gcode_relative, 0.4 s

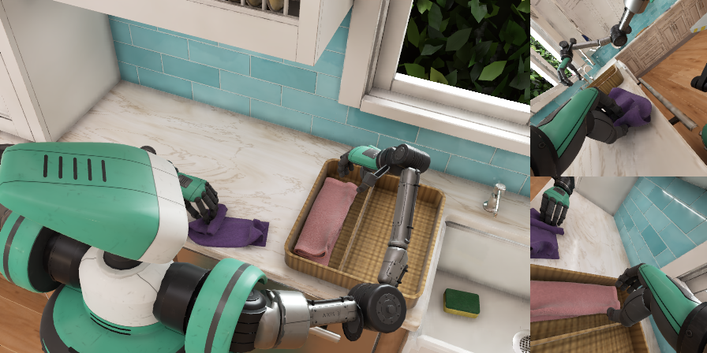R 562 -299 1064, 9 14 -99, 48 86 17, 44, tips 15 17 124, 21 77 125, 4 76 126, -12 77 121, -27 78 109. L 391 42 936, -3 -44 -90, 7 90 -44, 12, tips 15 -30 125, 21 -56 127, 4 -58 126, -12 -58 122, -28 -62 109. Base. Camera -384 -431 2030, 65 25 -72, 39 -92 2

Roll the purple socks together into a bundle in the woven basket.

T2 G91 G1 X-0.2 Y-2.8 Z-1.3 A0.0 B0.0 C0.0 S0.0
T2 M100 (thumb) 1.0 -10.3 -3.2
T2 M100 (index) -0.2 7.7 -2.5
T2 M100 (middle) 0.4 4.0 -1.2
T2 M100 (ring) 0.0 7.6 0.1
T2 M100 (little) -0.2 9.4 0.1
